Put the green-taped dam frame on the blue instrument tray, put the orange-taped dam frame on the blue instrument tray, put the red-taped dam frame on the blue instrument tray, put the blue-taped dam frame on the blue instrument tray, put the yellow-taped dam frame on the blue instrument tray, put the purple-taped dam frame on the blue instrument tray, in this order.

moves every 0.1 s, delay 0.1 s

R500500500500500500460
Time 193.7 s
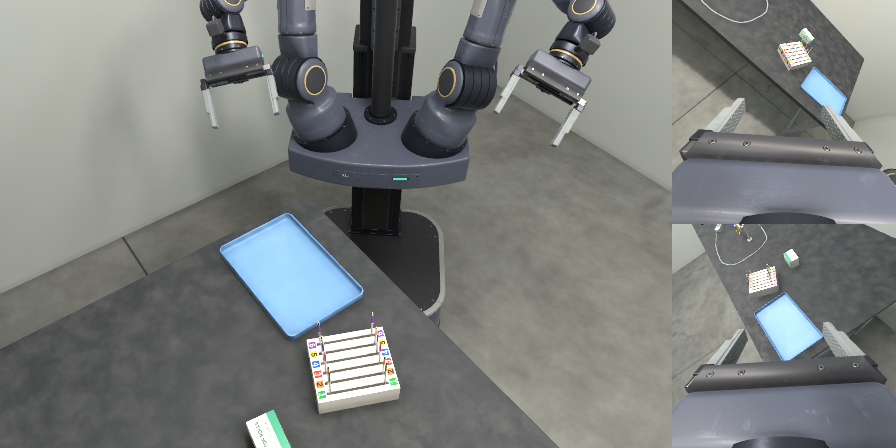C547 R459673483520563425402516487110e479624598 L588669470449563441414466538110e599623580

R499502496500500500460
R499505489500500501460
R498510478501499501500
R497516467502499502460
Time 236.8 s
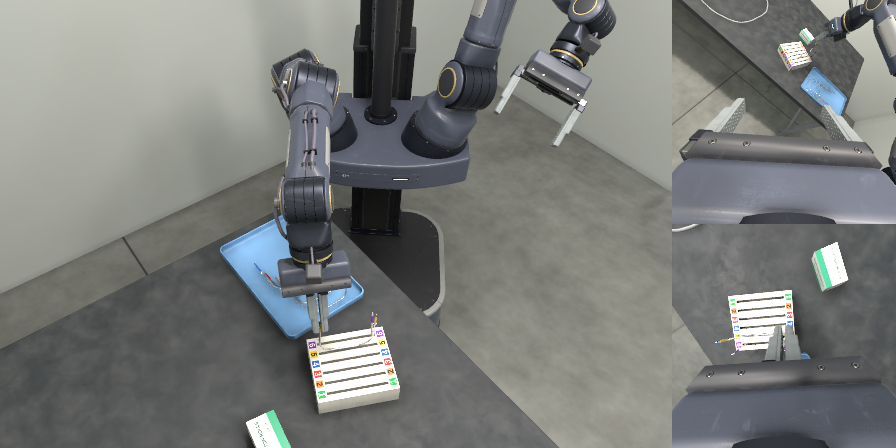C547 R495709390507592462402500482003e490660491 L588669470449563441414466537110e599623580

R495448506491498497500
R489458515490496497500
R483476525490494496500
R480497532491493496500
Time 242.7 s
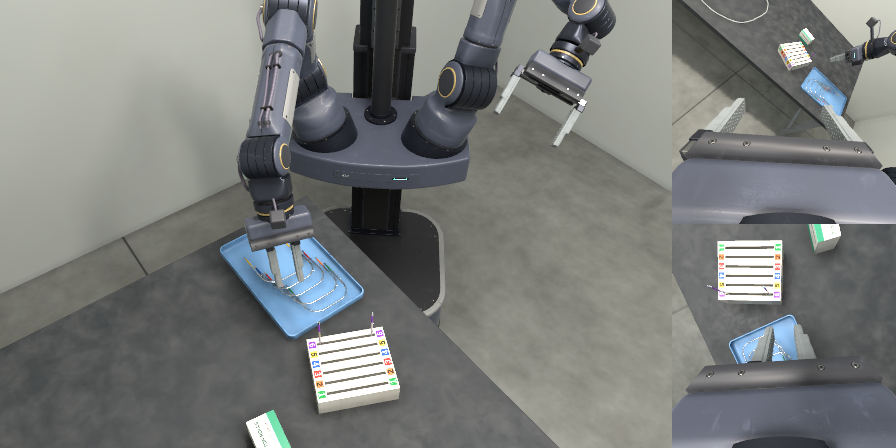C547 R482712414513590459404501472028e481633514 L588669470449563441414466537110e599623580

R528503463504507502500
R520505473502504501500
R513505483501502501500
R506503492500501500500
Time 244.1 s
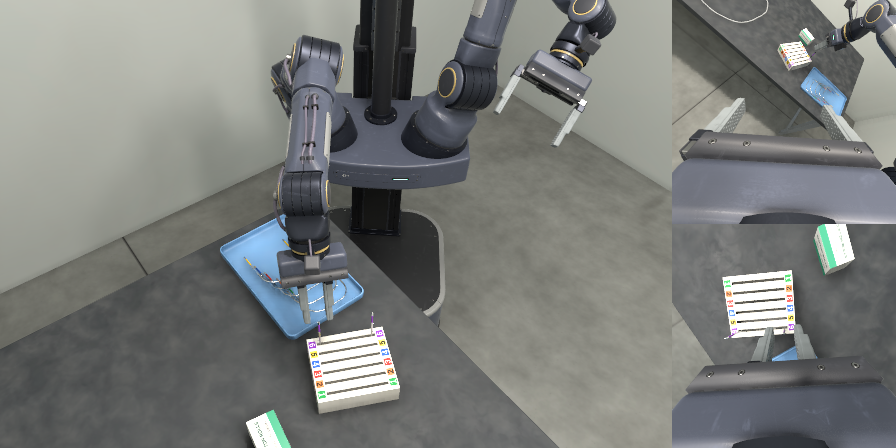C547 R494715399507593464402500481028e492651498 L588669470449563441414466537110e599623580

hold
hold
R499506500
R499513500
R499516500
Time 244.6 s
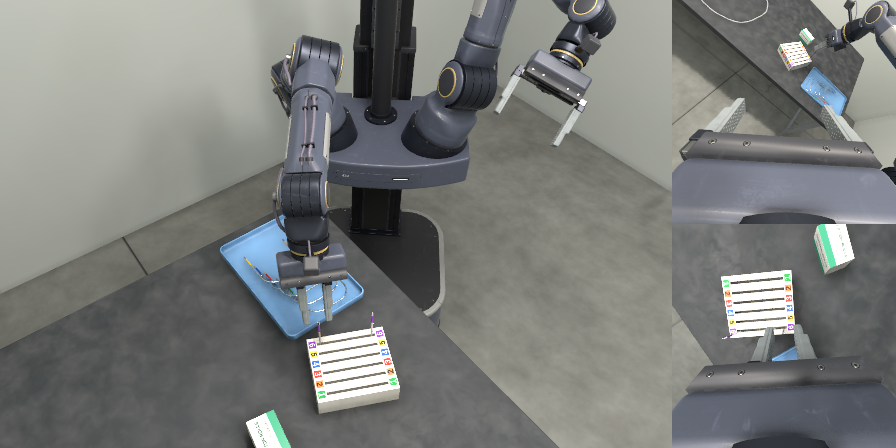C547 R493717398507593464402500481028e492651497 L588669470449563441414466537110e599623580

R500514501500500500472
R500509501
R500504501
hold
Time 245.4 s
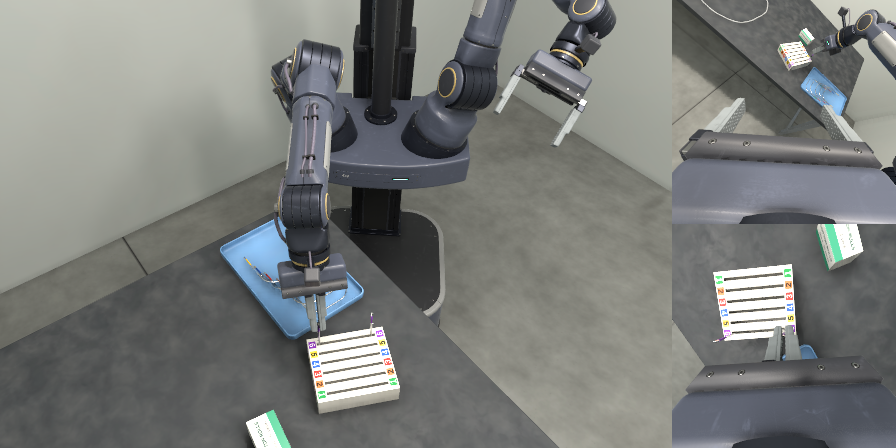C547 R493722398507593464402500481004e493652496 L588669470449563441414466537110e599623580

hold
R499492501
R499482502
R499467502
R498459505499500500500
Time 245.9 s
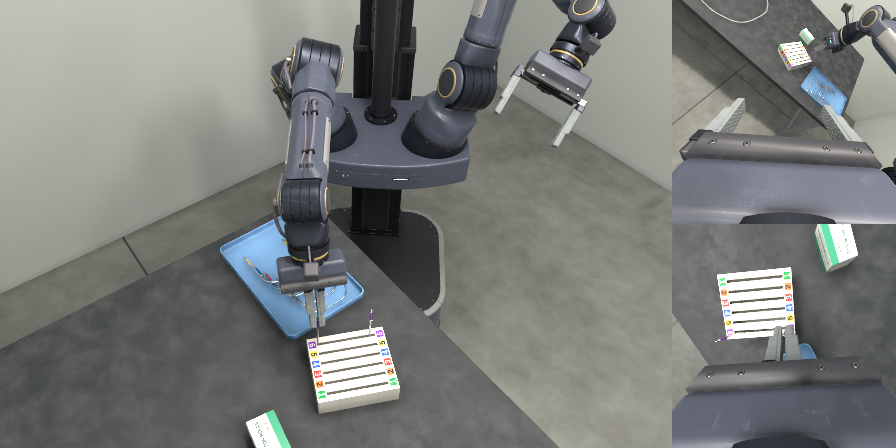C547 R493717399507593464402500481003e492652497 L588669469449563441414466537110e599623580

R490457513497498499500
R482464524495495498500
R472481534493492496500
R469498540491490495500
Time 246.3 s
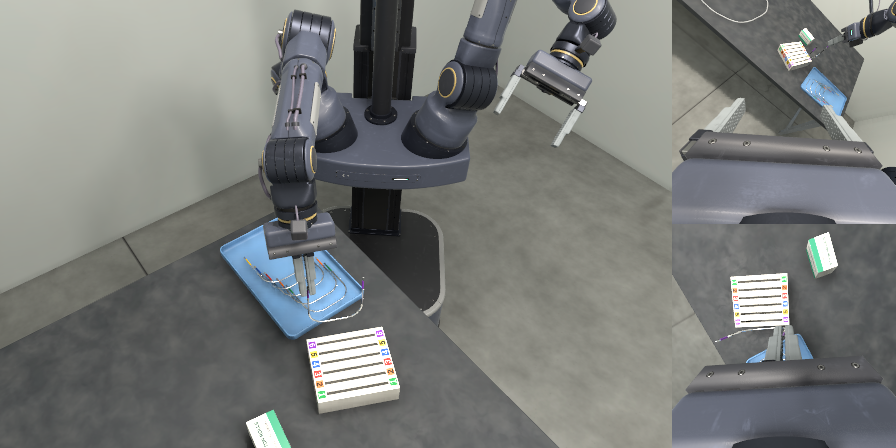C547 R488702405510591459403500476003e489642505 L588669470449563441414466538110e599623580

R467507542491490495500
R466508544491490496500
R467509544491490496500
R467509543490490495500
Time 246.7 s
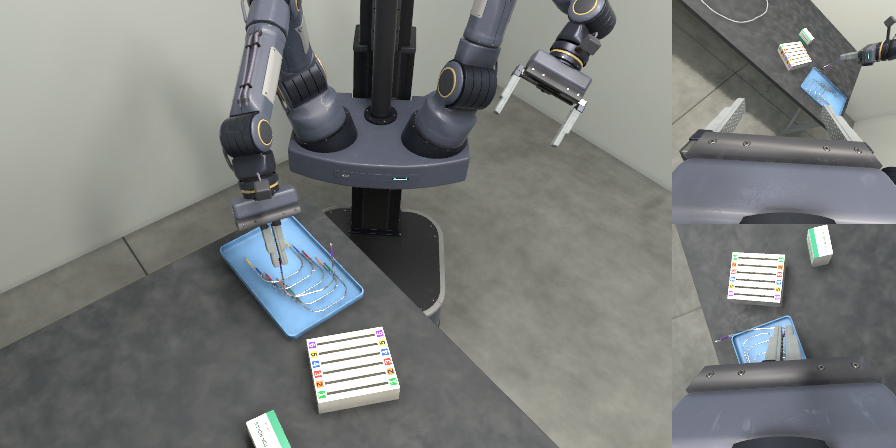C547 R475704422522584450407502462003e473628522 L588669470449563441414466538110e599623580

R468512542490489495500
R469515541490489496500
R473521536491489496500
R478525530491490496500
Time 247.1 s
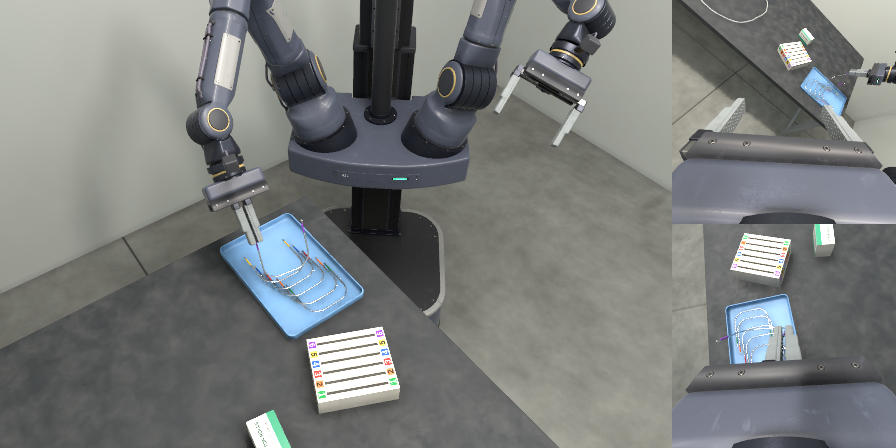C547 R463710439535574442414501449003e455625537 L588669470449563441414466538110e599623580

R485523520493493497500
R492516512496495498500
R497509506498497499500
R499505503
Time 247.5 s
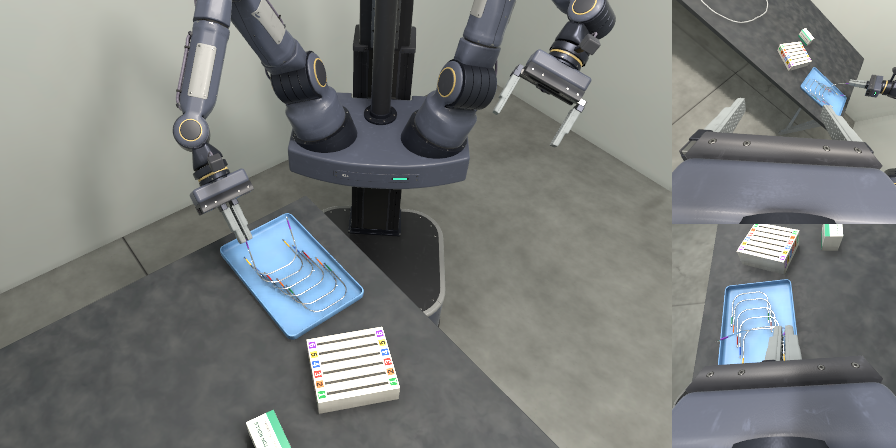C547 R457719447544567440419500441003e447627539 L588669470449563441414466538110e599623580

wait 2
R500499501
hold
R500500501500500500509
R498506503
R496514507
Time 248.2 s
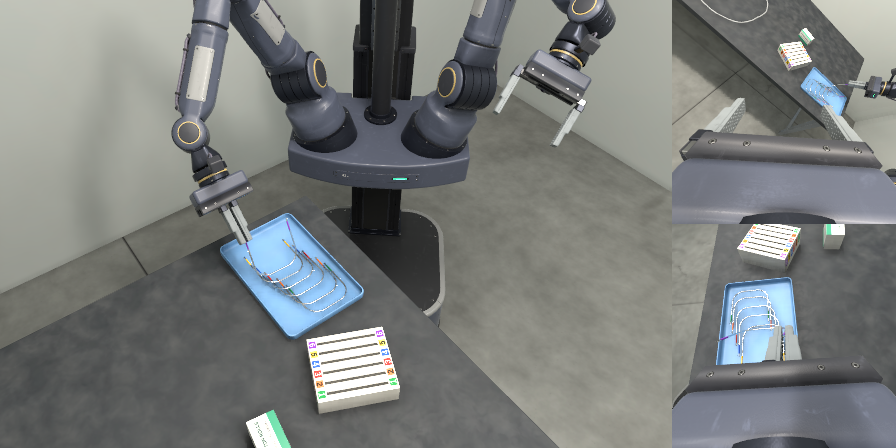C547 R457720447544567440419500441003e446628538 L588669470449563441414466537110e599623580

R491519513501499501509
R487521518503499503509
R486523520506500505509
R486526519508500506509
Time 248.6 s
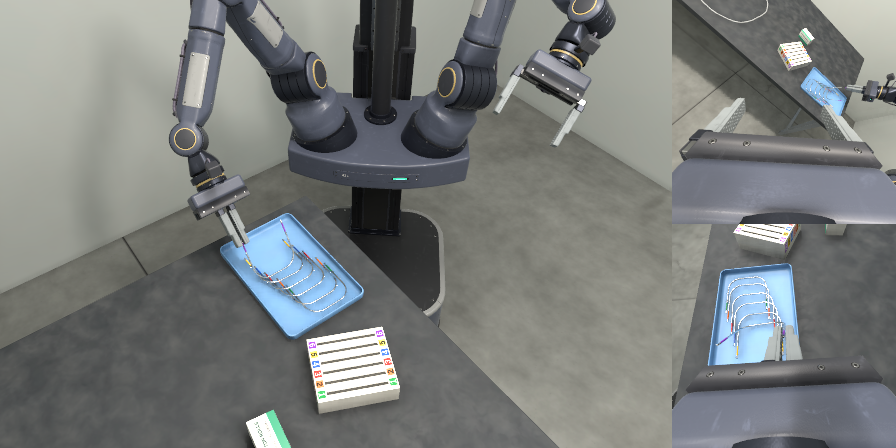C547 R454727451543569442420500440005e444629537 L588669470449563441414466537110e599623580

R488529516509500507500
R490529514510500508509
R494524510509500507500
R496516506507500505511
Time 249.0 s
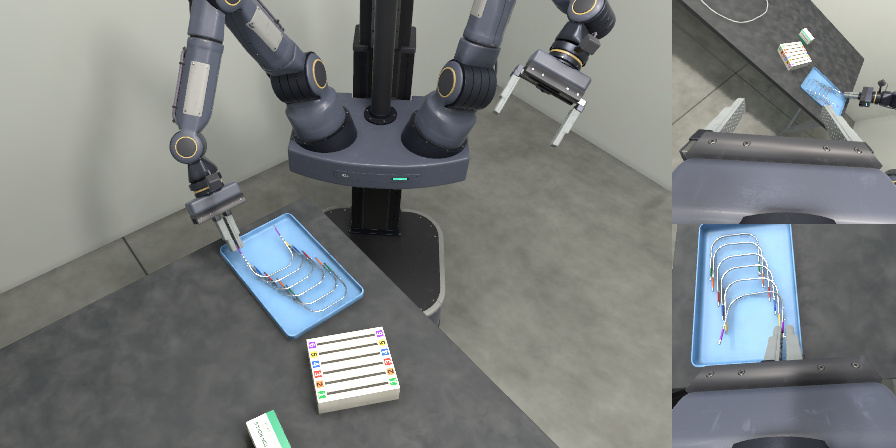C547 R449738458537579451420500440005e444631533 L588669470449563441414466537110e599623580

R498509503504500503500
R499504502
hold
hold
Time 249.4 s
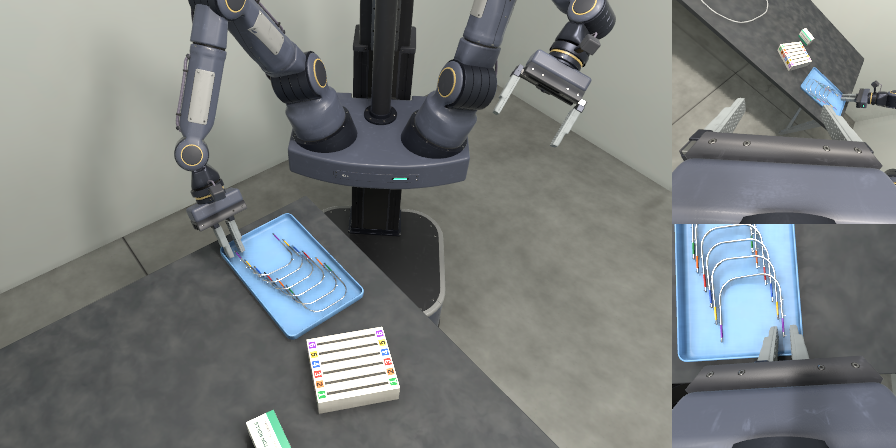C547 R448743459533584456420500440016e445632530 L588669470449563441414466537110e599623580

hold
hold
hold
R501499500
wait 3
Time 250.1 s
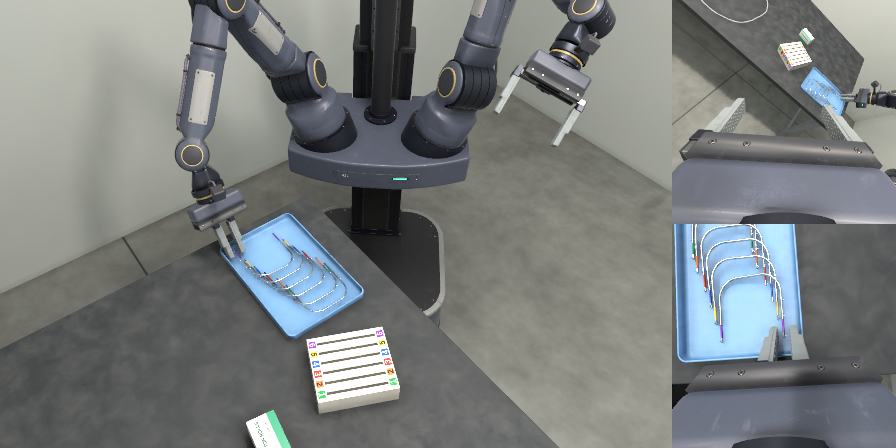C547 R448743459533584456420500440016e445632530 L588669470449563441414466537110e599623580

R501493501
R501484501
R501473502
R500464503500500500540
R502457507500500500540
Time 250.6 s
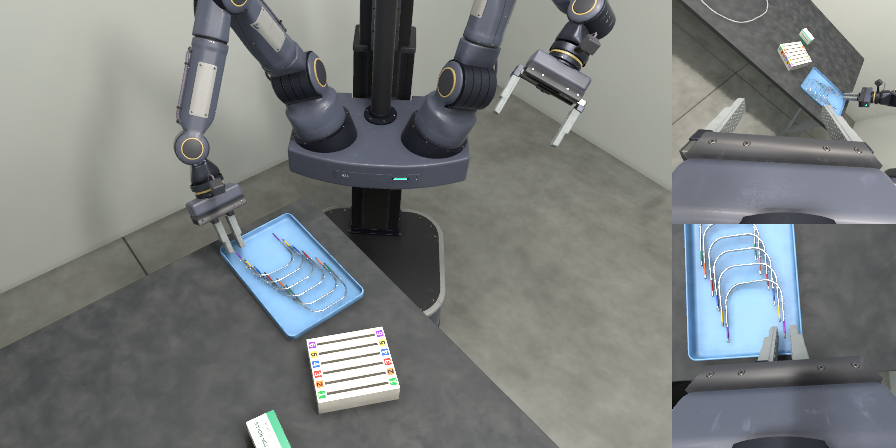C547 R448737459533584456420500440016e447629533 L588669469449563441414466537110e599623580

R503454510500500500540
R504456512500500500540
R504460511500500500540
R503471509500500500540
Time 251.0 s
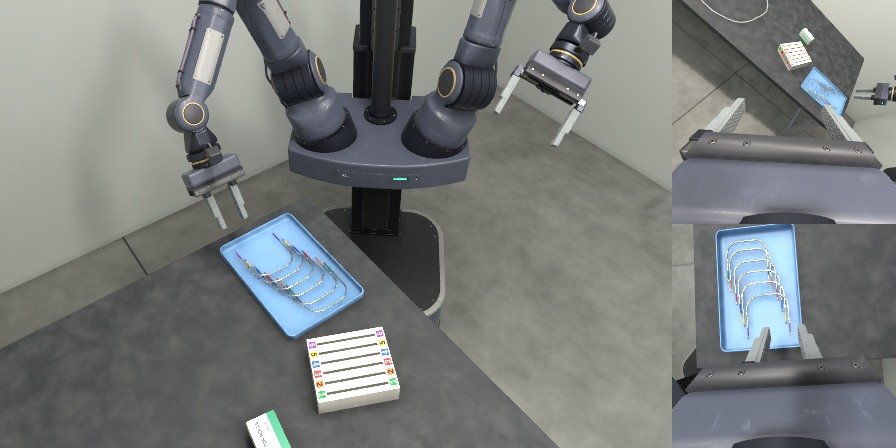C547 R449719463532584456420500440046e451623548 L588669470449563441414466537110e599623580

R502480507500500500540
R501491504500500500540
hold
hold
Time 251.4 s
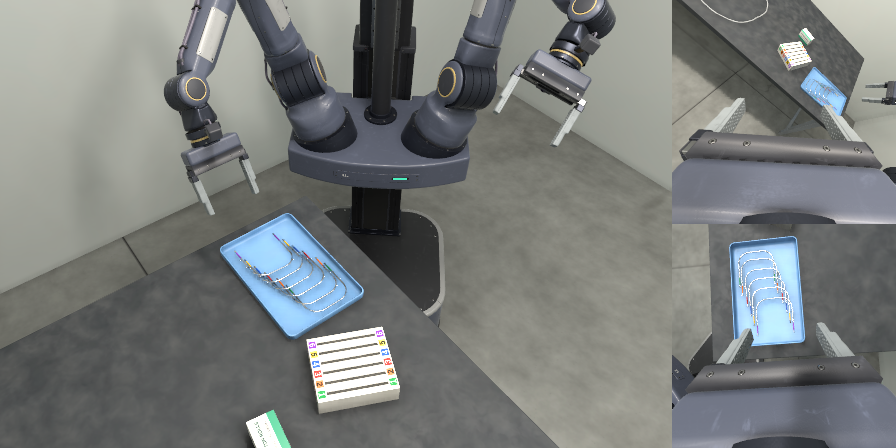C547 R450711465532584456420499440099e451622556 L588669470449563441414466538110e599623580

hold
hold
hold
hold
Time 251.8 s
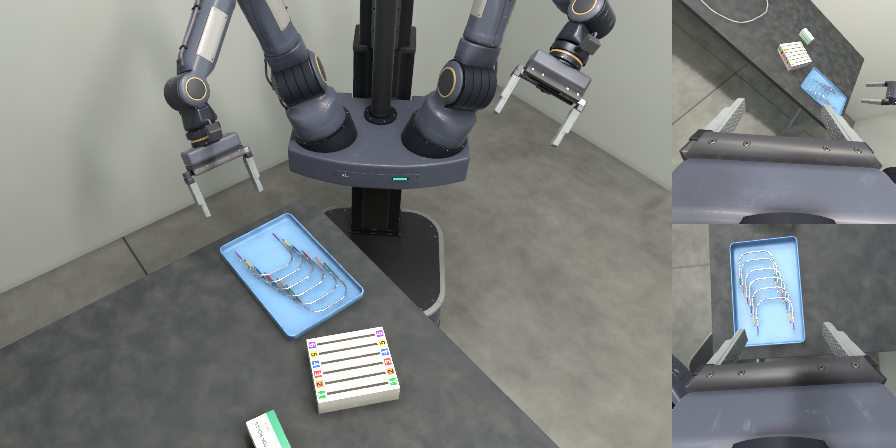C547 R450711465532584456420500440110e451622556 L588669470449563441414466537110e599623580

hold
hold
hold
hold
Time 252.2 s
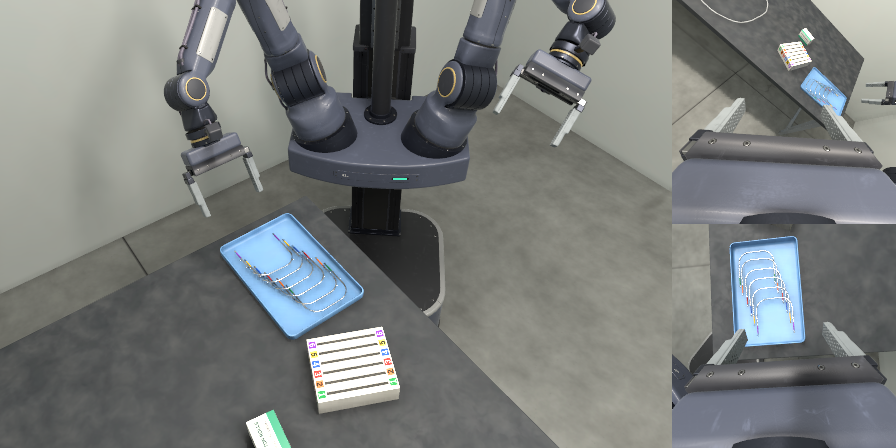C547 R450711465532584456420500440110e451622556 L588669470449563441414466537110e599623580

done
